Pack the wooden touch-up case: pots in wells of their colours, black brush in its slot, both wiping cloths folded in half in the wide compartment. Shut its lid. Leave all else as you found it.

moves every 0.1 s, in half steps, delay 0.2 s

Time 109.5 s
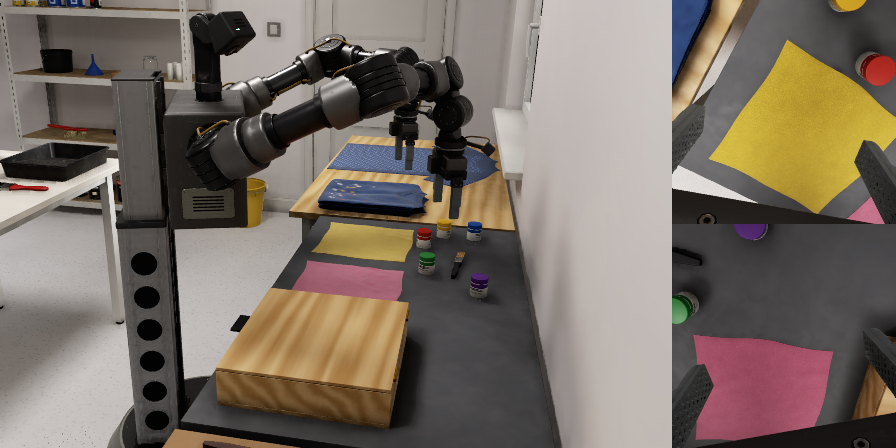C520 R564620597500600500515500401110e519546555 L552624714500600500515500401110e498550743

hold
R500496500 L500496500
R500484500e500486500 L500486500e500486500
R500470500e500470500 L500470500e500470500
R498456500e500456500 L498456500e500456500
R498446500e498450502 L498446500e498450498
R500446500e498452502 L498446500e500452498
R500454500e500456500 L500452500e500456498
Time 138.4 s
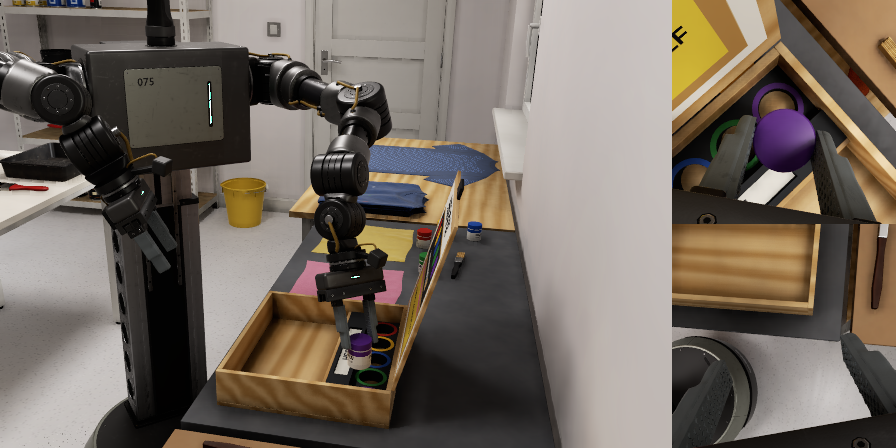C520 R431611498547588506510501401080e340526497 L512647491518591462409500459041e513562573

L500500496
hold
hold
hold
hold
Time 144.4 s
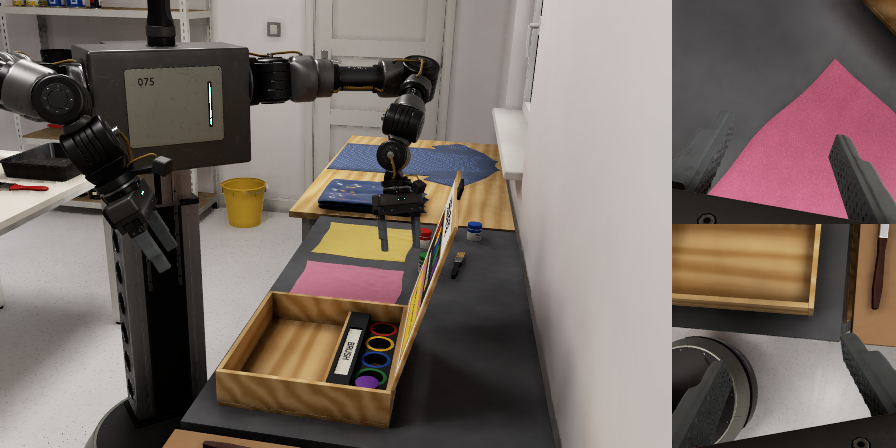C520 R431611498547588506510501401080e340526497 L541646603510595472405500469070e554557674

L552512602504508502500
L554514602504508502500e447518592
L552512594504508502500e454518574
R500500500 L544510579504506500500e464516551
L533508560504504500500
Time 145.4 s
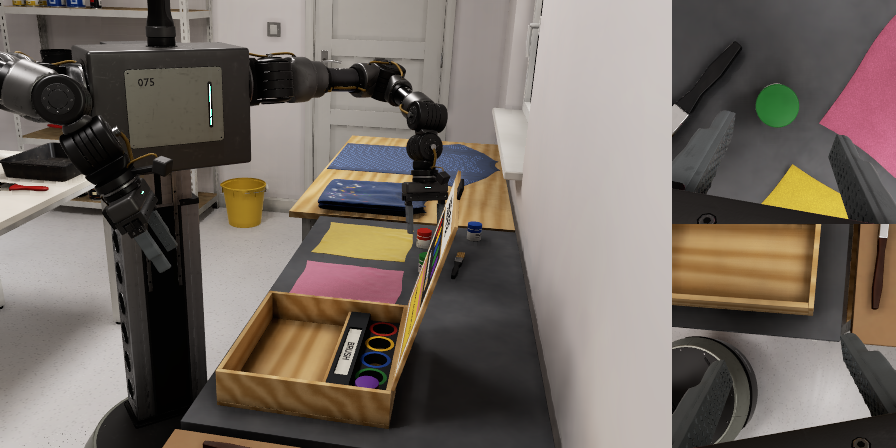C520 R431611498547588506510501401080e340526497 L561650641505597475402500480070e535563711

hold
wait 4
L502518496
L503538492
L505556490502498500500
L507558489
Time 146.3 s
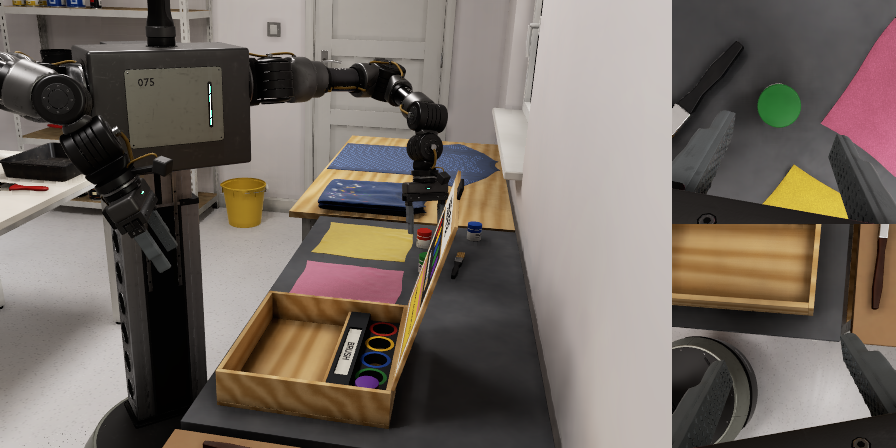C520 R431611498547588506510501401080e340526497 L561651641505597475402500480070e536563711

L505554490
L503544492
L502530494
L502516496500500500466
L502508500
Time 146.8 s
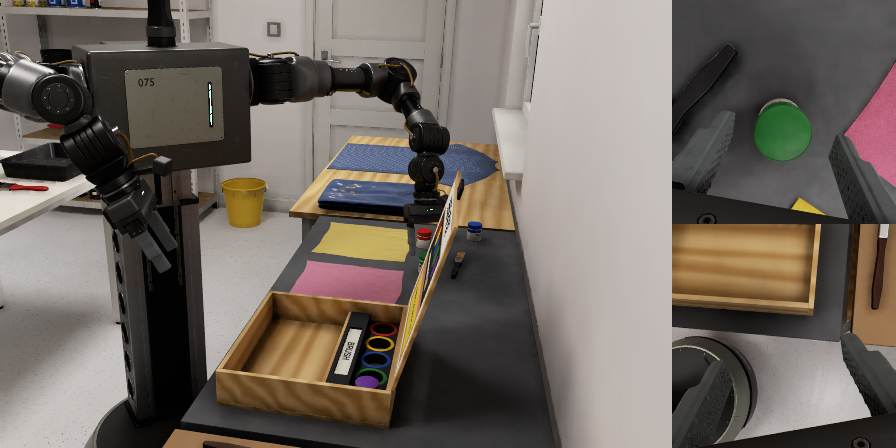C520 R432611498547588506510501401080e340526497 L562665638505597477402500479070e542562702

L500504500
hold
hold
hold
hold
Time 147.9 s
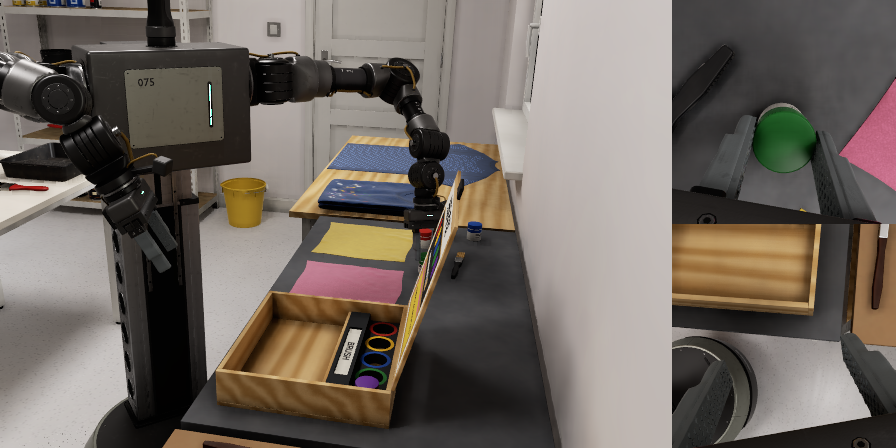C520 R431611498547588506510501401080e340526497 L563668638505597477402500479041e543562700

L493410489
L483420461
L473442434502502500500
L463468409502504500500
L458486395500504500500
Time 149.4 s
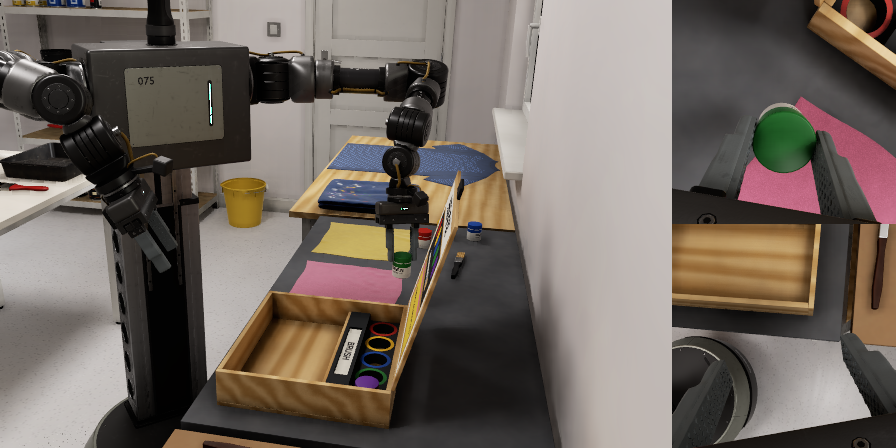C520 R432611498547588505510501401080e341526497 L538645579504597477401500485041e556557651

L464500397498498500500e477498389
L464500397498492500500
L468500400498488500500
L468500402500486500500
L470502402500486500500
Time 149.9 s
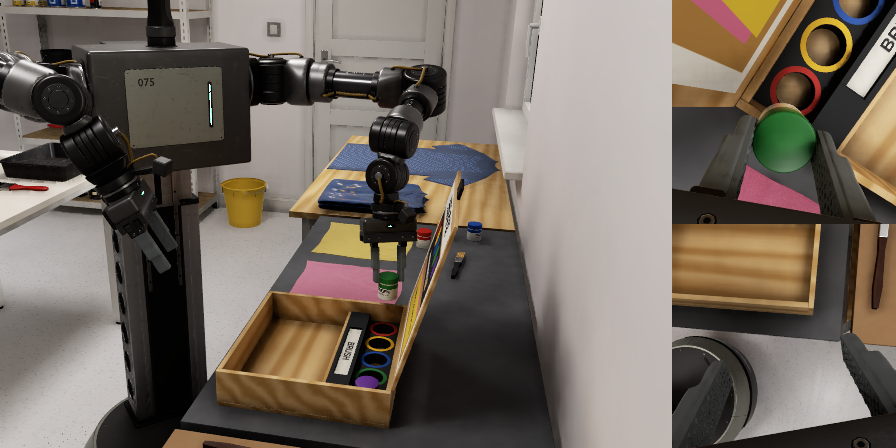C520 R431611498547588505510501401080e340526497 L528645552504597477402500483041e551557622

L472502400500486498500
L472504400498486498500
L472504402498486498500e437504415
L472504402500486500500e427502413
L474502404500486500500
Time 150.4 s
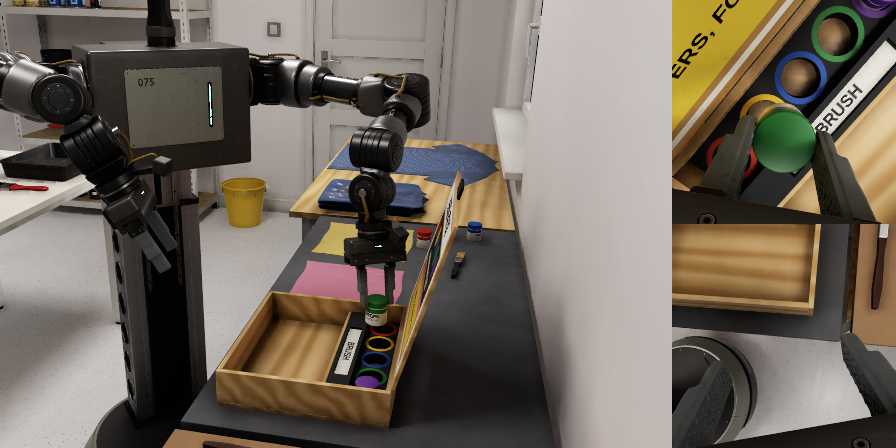C520 R431611498547588505510501401080e340526497 L521646526507597478404500470041e538559598

L477502418498488498500
L483502433498490498500
L491500457
L494500474500496500500
hold
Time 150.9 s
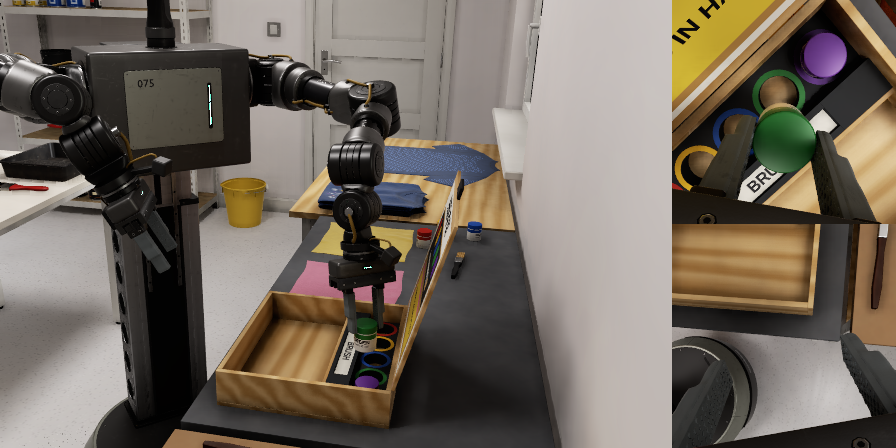C520 R431611498547588506510501401080e340526497 L515647505509597479408500461041e520561578

L500500498
hold
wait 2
L510516497
L520532496
L520542496
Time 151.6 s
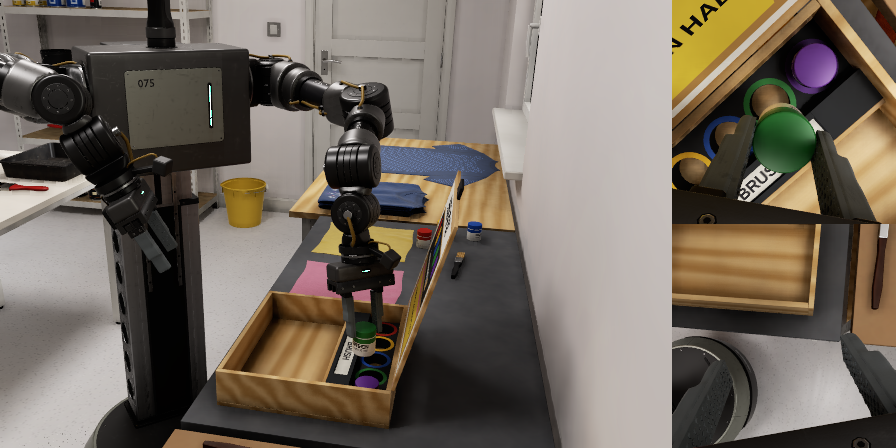C520 R431611498547588506510501401080e340526497 L515647503510597479409500460041e516561575

L516538497498502498500
L508536499
L502534502
L500532500
L500532500
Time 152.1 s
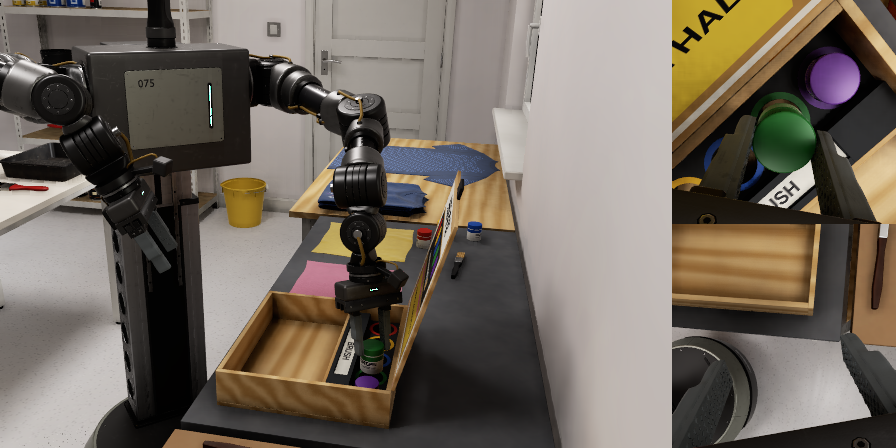C520 R431611498547588506510501401080e340526497 L519657502510597478408500460041e514568575

L500530500
L498528500
L500516500
hold
L500500502
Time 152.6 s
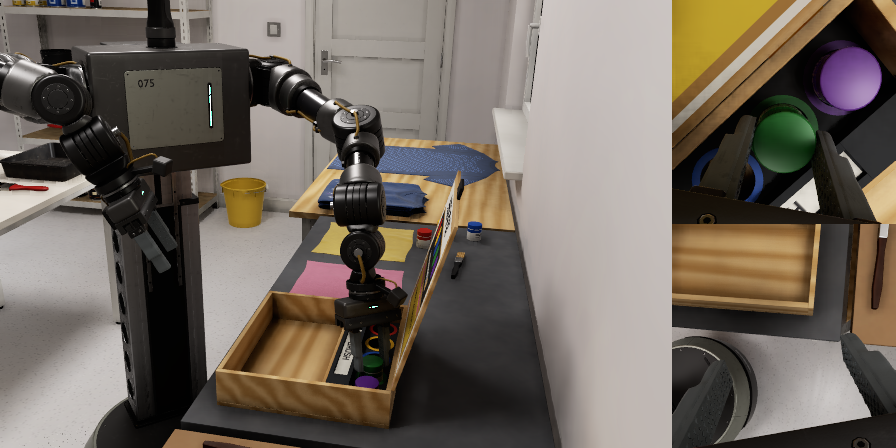C520 R431611498547588506510501401080e340526497 L519665502510597478408500460041e512574574

hold
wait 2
L500498500500498500514
L500498500500498500506
hold
hold
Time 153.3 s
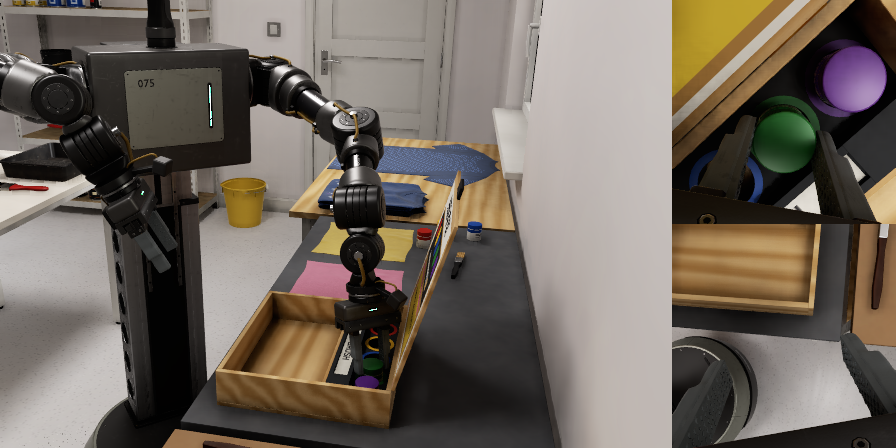C520 R431611498547588506510501401080e340526497 L519666502510597478409500460041e512574574

hold
L500498500
L500494500
L500476500
L500454500e512462503
L500428500
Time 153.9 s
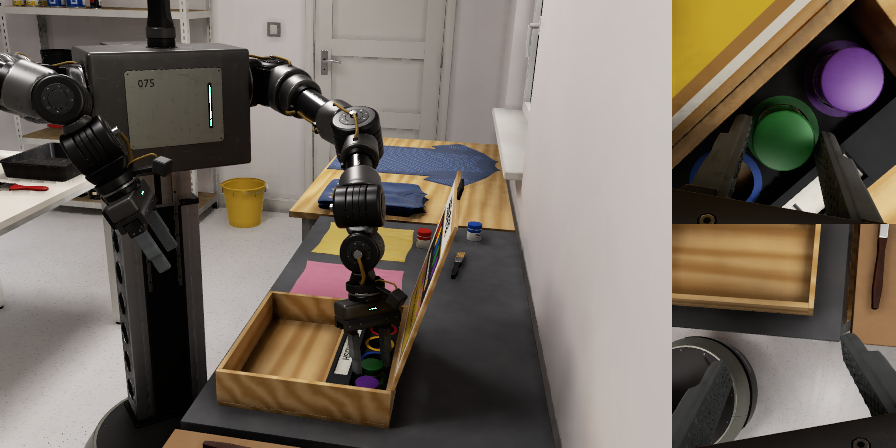C520 R431611498547588506510501401080e340526497 L519665502510597478409500460047e512574574

L500418506500502502523
L504432528
L510454551
L514478581502500500500
Re500502500 L518492603504500502500e578484576
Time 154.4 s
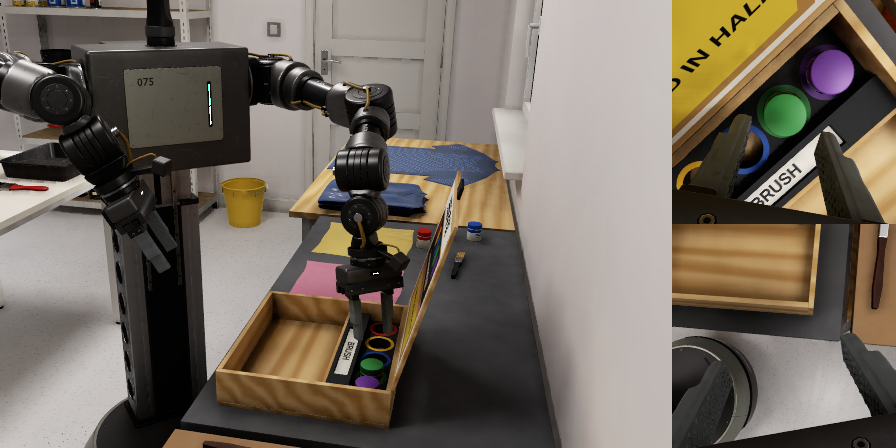C520 R431611498547588506510501401080e340526497 L519648505510597478408500460055e518562577

Re500502500 L519498613e577488582
Re498500500 L519498615e571492587
L517498615502500502500e565494589
L517500615504502502500
L519500615
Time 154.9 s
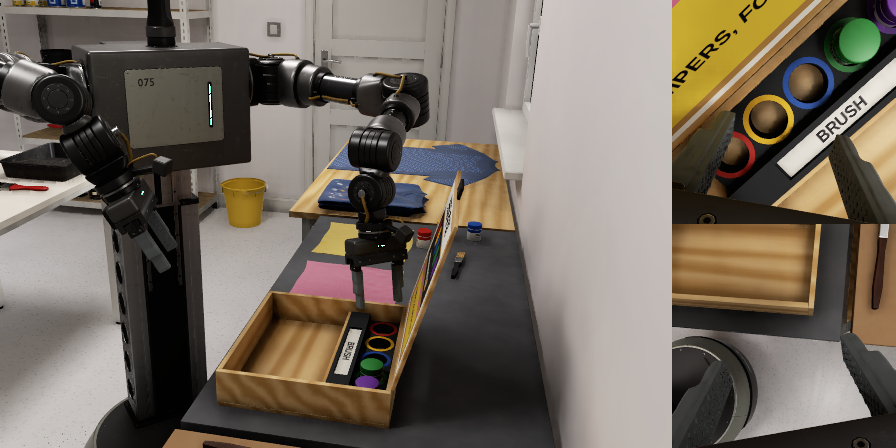C520 R431611498547588506510501401080e340526497 L523646532509597479408500460070e538558596

L519500617504500502500
L519500617504500504500
L519500615
L519500615
L517500615504500502500e522496603
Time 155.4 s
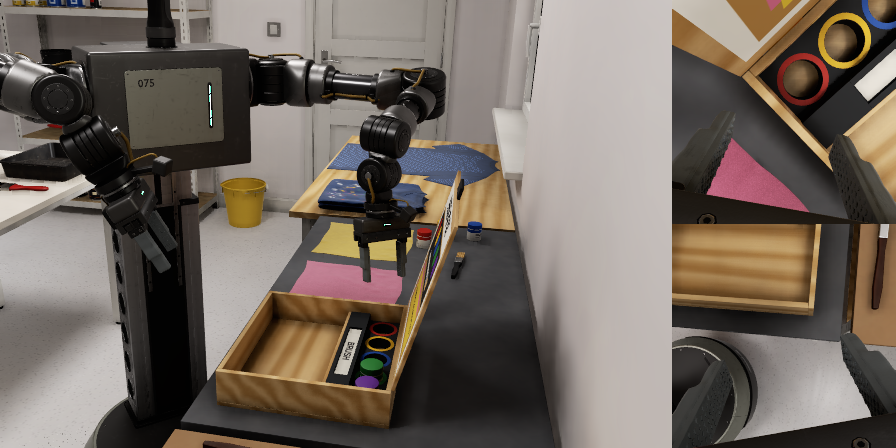C520 R431611498547588506510501401080e340527497 L528645561508598481408500461070e550558621

L517500615e516490605
L519498615504502502500e513494613
L519500613
L521500615504500502500
L523500613
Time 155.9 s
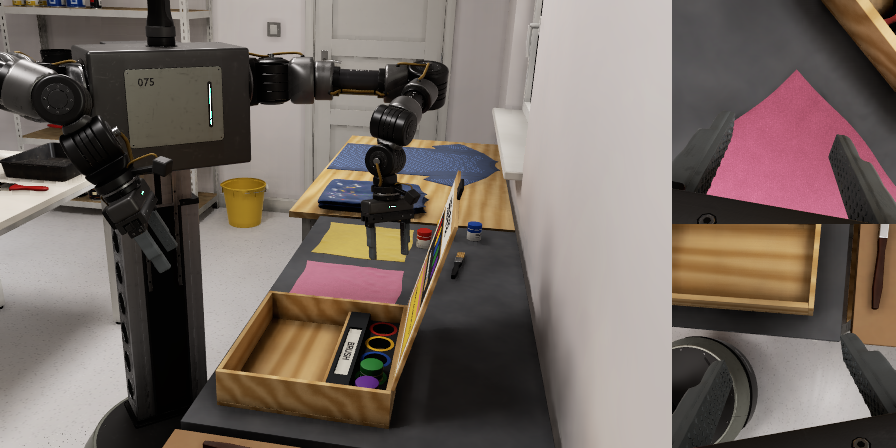C520 R431611498547588506510501401080e340526497 L533645590507598483408500462070e556557649

L527502612
L529504612502498502500
L531504612502492500500
L533504610500490500500
L535504608500488500500
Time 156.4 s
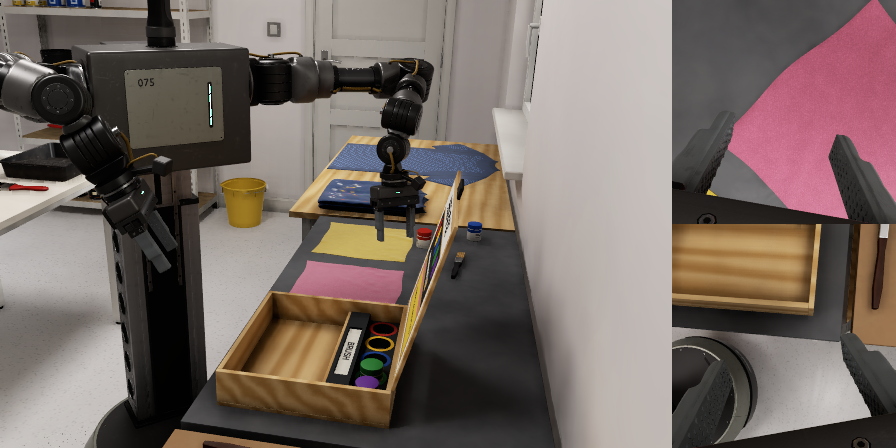C520 R431611498547588506510501401080e340526497 L539646619506599485408499461070e551559682

L537506607500488500500
L539508607500488498500e428506600
L541508607500488498500e425512592
L541508607500486498500
L541508607500488500500
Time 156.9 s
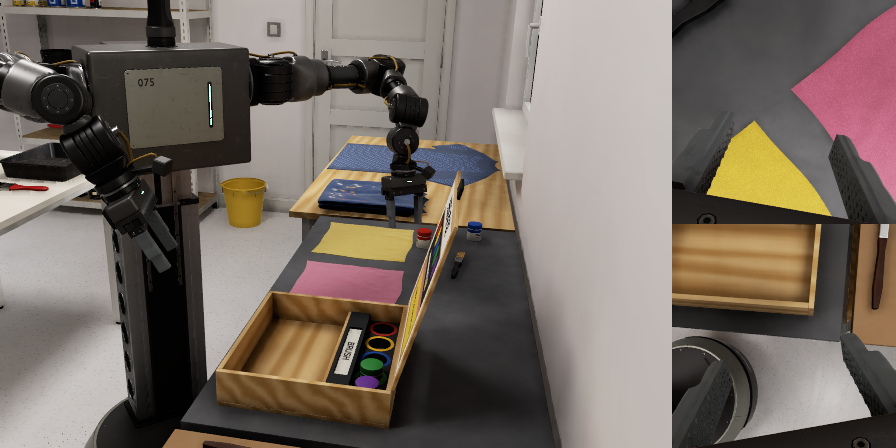C520 R431611498547588506510501401080e340526497 L549647647508599485413500451070e535560712

L542506607500488498500
L540506603498488498500
L536506596498488498500e449502538
L530506578500490500500e464506525
L522504556
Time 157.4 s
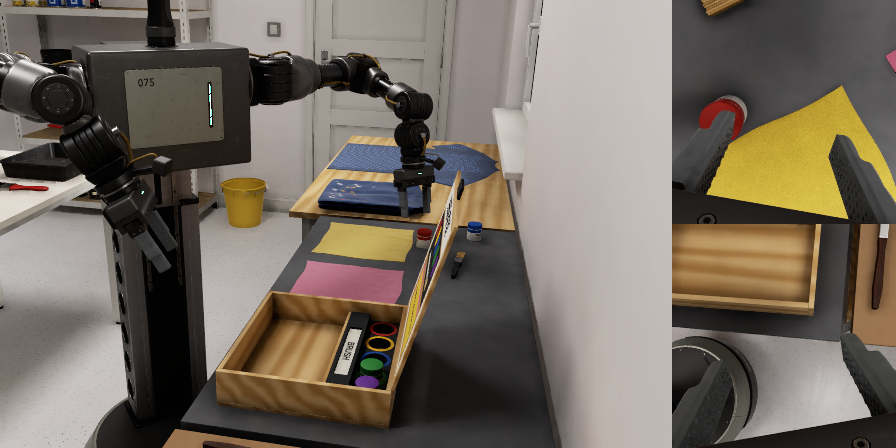C520 R431611498547588506510501401080e340526497 L559649674510598485418499442070e518560728

L515502537500496500500
L510502521
L505500510
L500500504
hold
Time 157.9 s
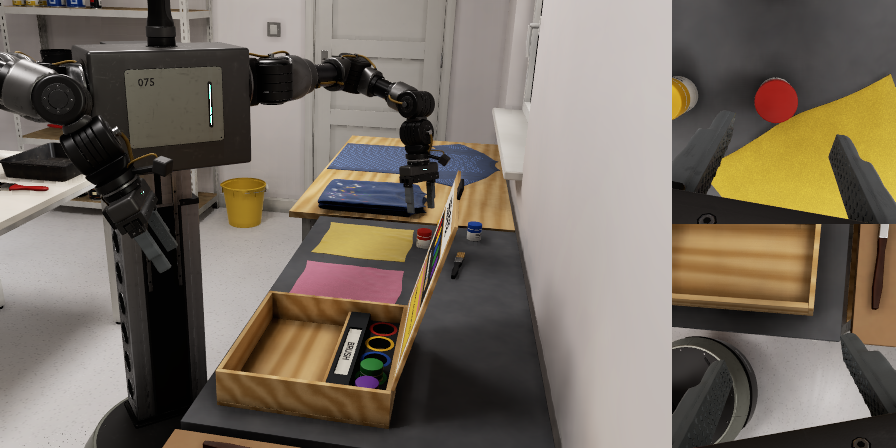C520 R431611498547588506510501401080e340526497 L564650686511598485421499439070e512561732

hold
hold
L504518498502498498500
L508538495
L511554493
L511558493
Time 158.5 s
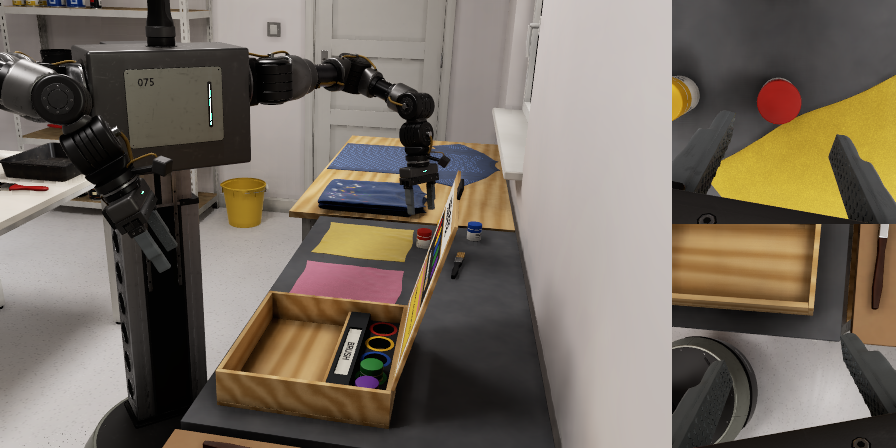C520 R431611498547588506510501401080e340526497 L564652686511598486421500438070e512561732

L511554493e519524484
L508544495
L506530496500500498500
L502518498500500498466
L502508500
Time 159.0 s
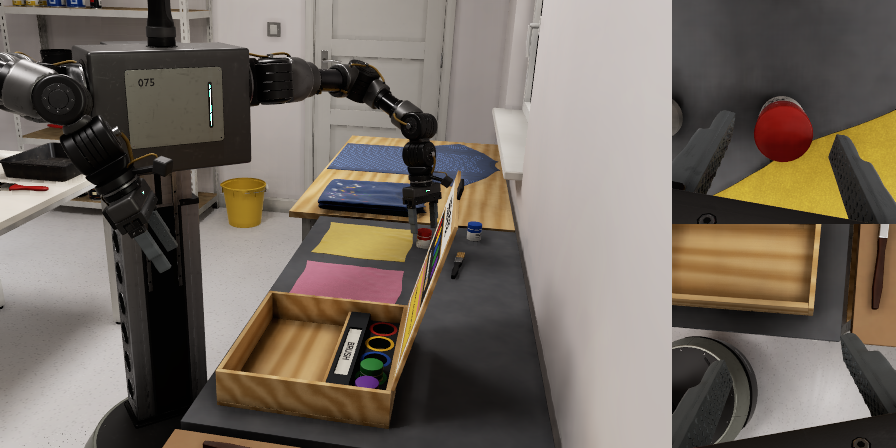C520 R432611498547588506510501401080e340526497 L567666684511598486421500438070e518566728

hold
L500500500
hold
hold
hold
hold
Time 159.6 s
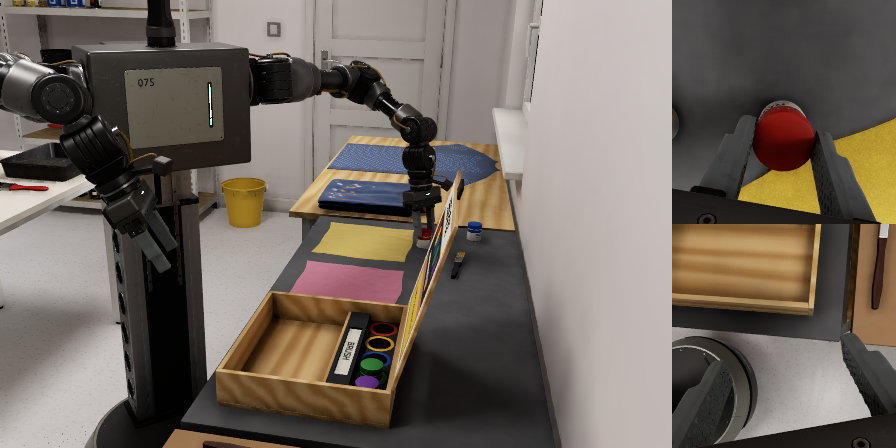C520 R431611498547588506510501401080e340526497 L567667684512598486421501438041e518567728

L500478500
L500452498
L500424496
L495412486
L489420463500504500500e502482500
L483438435500506502500e519492486
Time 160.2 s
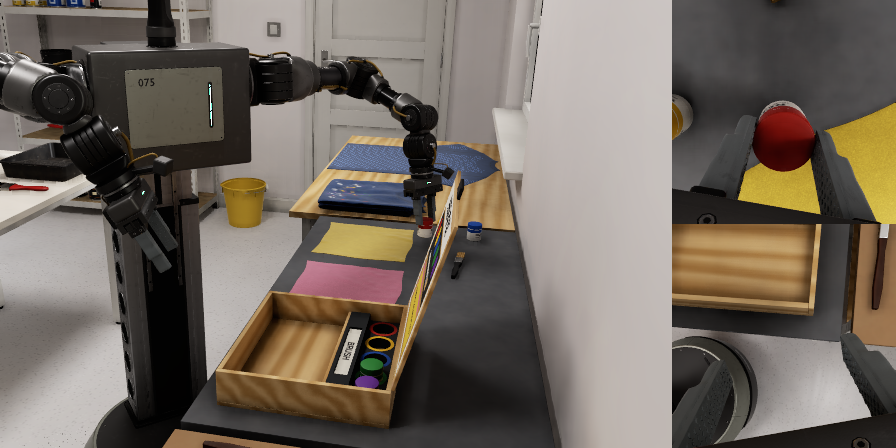C520 R432611498547588506510501401080e340526497 L567656683513598486422501438041e517563729

L477466410500508502500e536498473
L474488396500510500500
L471496388500510500500
L469496390498510500500
L469496392498510502500
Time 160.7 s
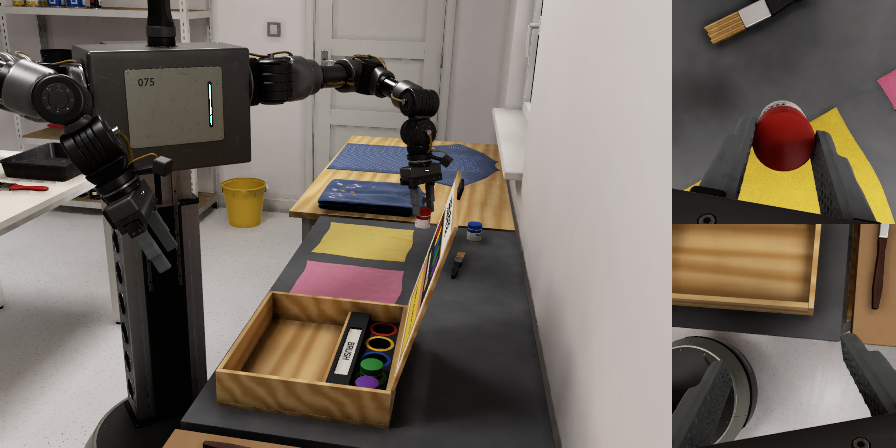C520 R432611498547588505510501401080e340526497 L562646664512598485418501443041e522561725

L469498390500510500500
L469498390500510500500
L469498390500510500500
L469496390498510502500
L469496390498510500500
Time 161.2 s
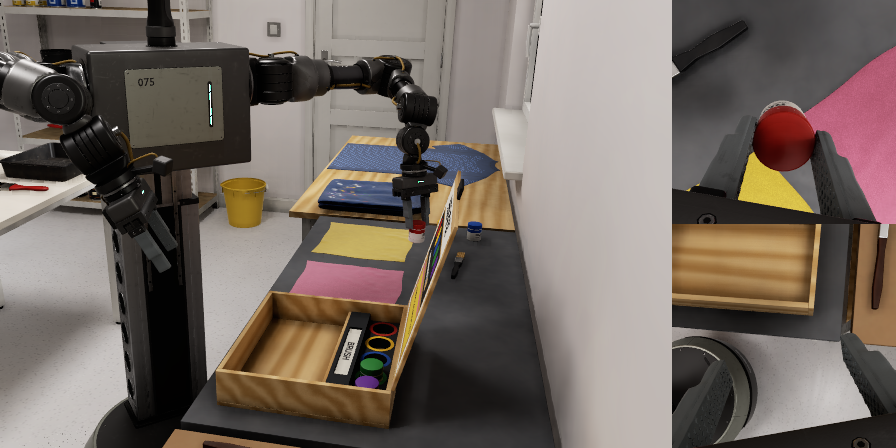C520 R432611498547588505510501401080e340526497 L554645636510598484413501450041e539559706

L469498392500510500500
L467498392500510500500e541494380
L465498392500510500500e533490379
L465498392498510500500e523490382
L466500396500510500500
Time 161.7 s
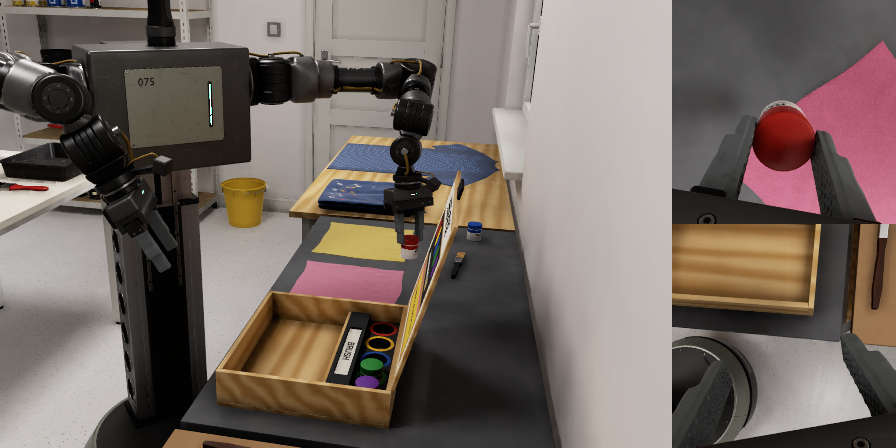C520 R432611498547588505510501401080e340526497 L547645610508598484410500457041e552559678

L464500399500510500500
L464500402498512500500
L464502402498512500500
L463502407500512500500
L460502405500510500500
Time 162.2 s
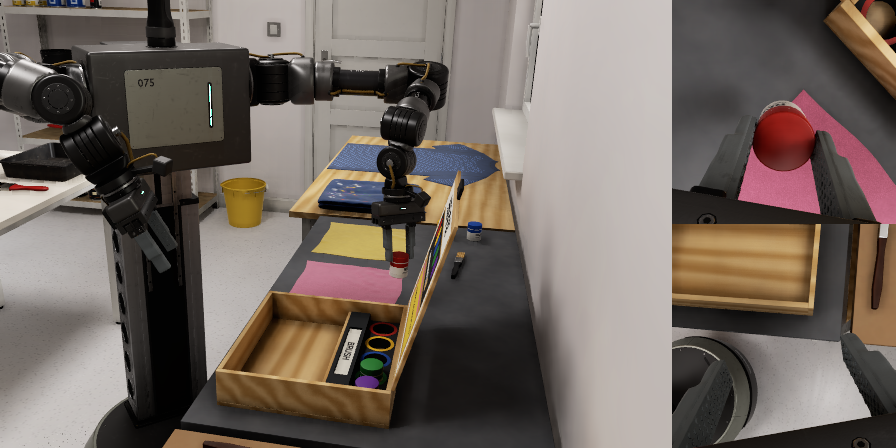C520 R431611498547588505510501401080e340526497 L538645583507598483406500466041e556557648

L461502407498510500500
L461502409498510500500e475496410
L466502420500510500500
L470502430500508500500
L480502453500506500500
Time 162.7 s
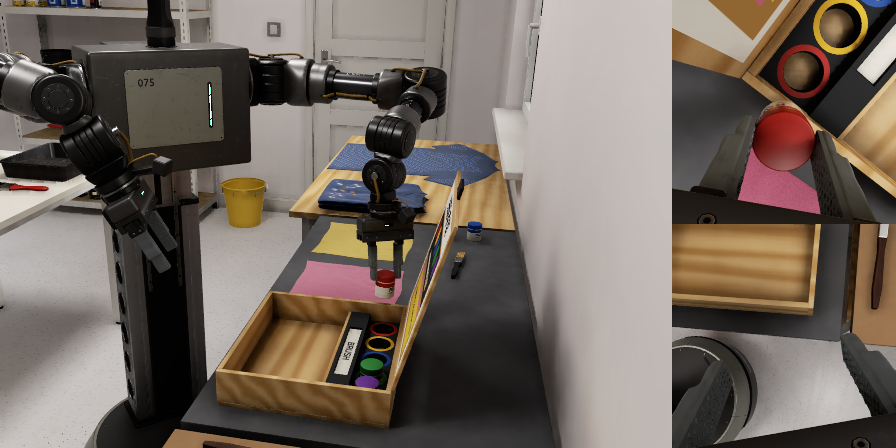C520 R432611498547588505510501401080e340526497 L527646557504598482403500476041e551558623

L488500471498504500500
hold
L498500498
hold
hold
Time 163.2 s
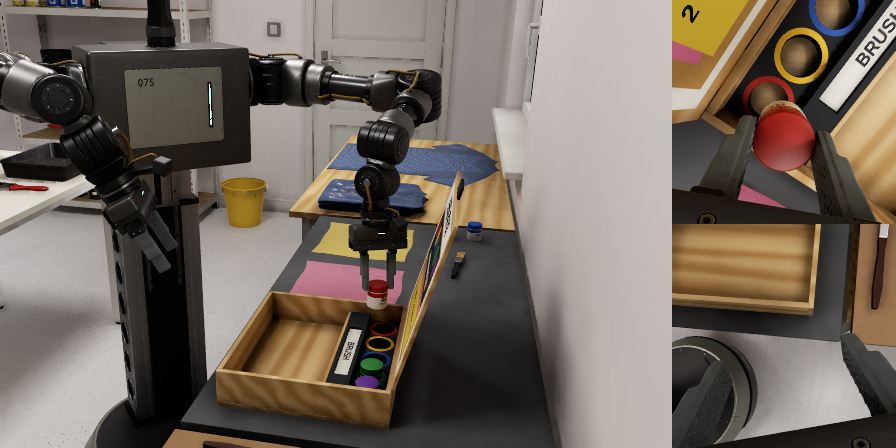C520 R431611498547588506510501401080e340526497 L524646548504598481402500480041e547558612

hold
L510516497
L520532496
L522540496
L518538497500500498500
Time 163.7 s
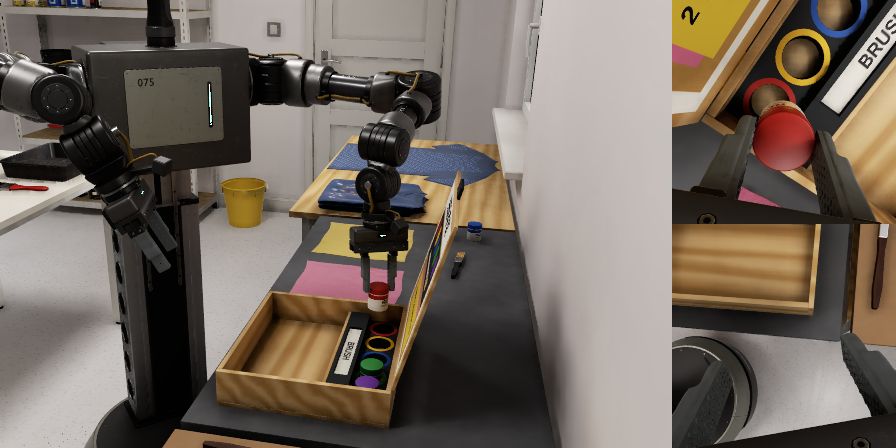C520 R431611498547588506510501401080e340526497 L525649548503598482402500480041e547559612

L508536499
L502534500
L500532500
L500532500
L500532502
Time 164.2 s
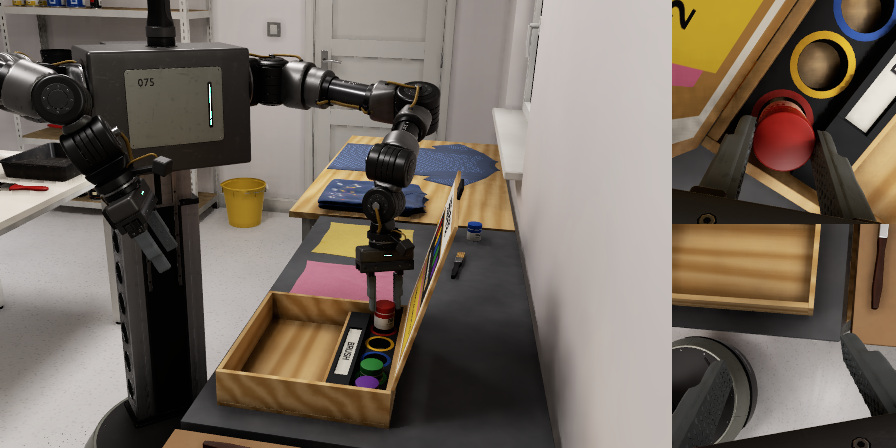C520 R431611498547588506510501401080e340526497 L528658547504598482402500480041e546565611

L500528500
L498516500
hold
hold
hold
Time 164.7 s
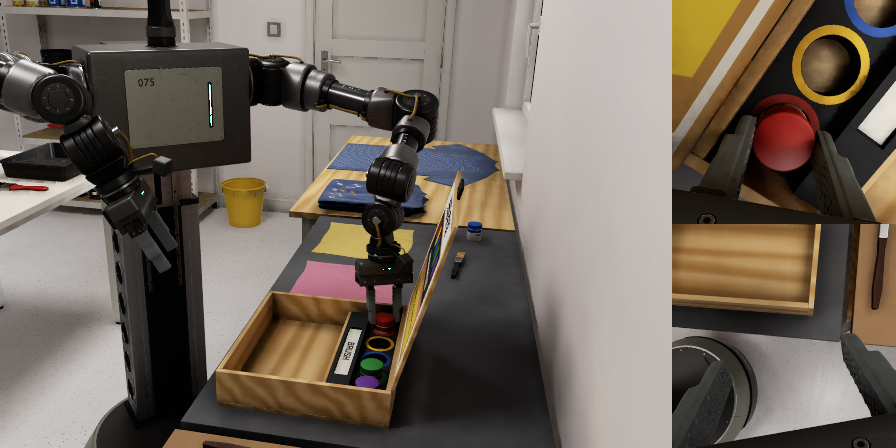C520 R432611498547588506510501401080e340526497 L527665547504598482402500480041e545570611

hold
L500500500500500500515
L500498500500500500506e500492498
hold
hold
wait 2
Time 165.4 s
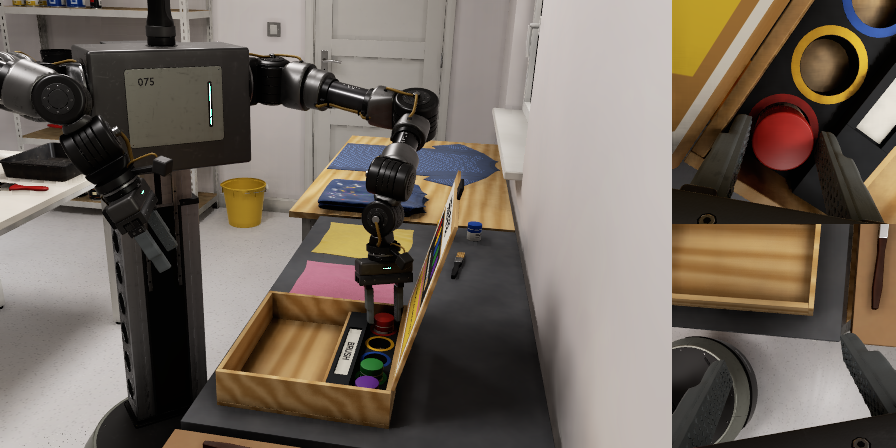C520 R431611498547588506510501401080e340526497 L527665547504598481402500480047e545569610

L500494500
L500474500
L500450500
L500428504
L503418510500500500523
L509434533
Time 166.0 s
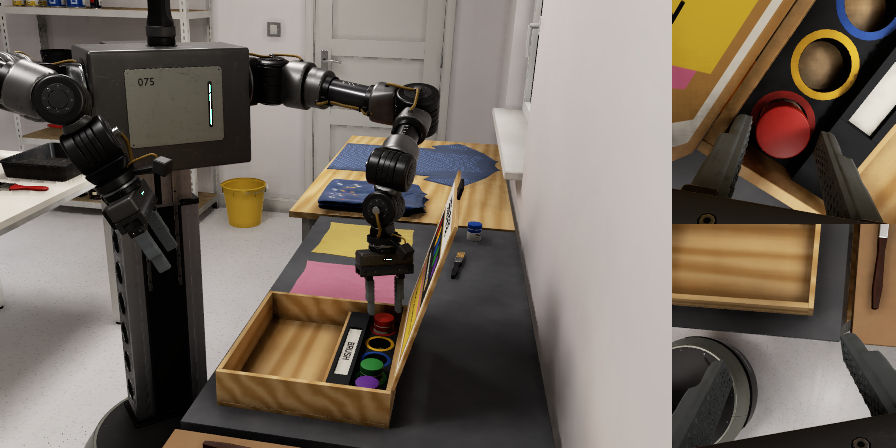C520 R431611498547588506510501401080e340526497 L528658547504598481402500480047e546566611

L515462563e524472556
L521484593502502500500e530482582
L527494608502504500500e532490600
L527498614
L527498616502504500500
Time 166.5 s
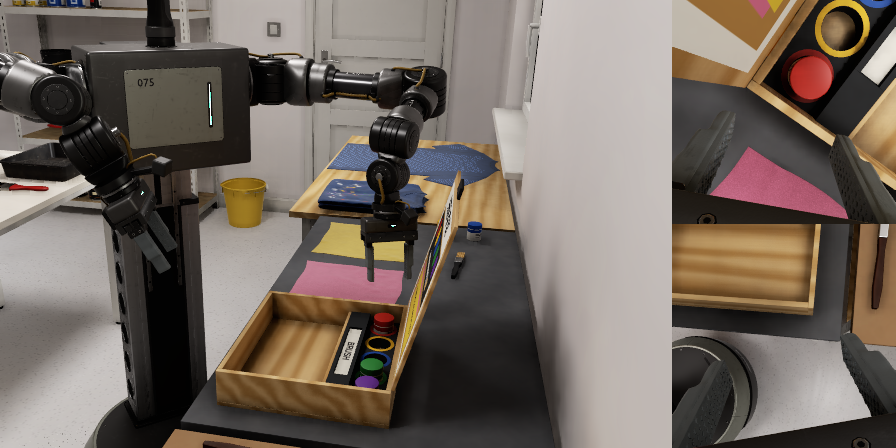C520 R431611498547588506510501401080e340526497 L531646562504598482402501481070e551558623

L527498616
L527498616
L527498614502502502500
L529498616502504500500
L531500616502504500500
